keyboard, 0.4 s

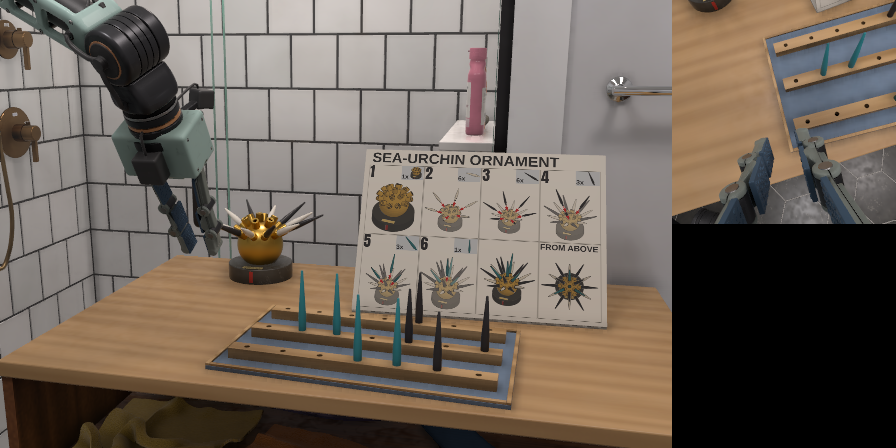R -181 229 927, 15 87 47, 96 -1 -29, 26. Base. Camera 425, 0 22 98, 100 0 0

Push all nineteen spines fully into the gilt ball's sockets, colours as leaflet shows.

B -36 -66 8.0
